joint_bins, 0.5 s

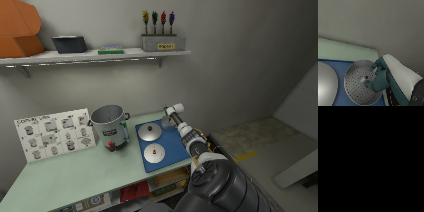R joints 29 43 48 28 -47 34, 494 -670 91, 17 13 -98, 60 -80 0, 19, tips 15 23 124, 15 70 126, 6 43 74, -10 40 66, -21 39 59. Torso joints 388. Base. Head -46 35. Camera 60 -70 747, 56 -59 -58, -72 -69 1

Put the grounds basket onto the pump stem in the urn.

131 125 119 127 135 124 49 128 128 128 128 128 128 128 128 128 128 128 128 128 128 128 128 128 128 128 128 128
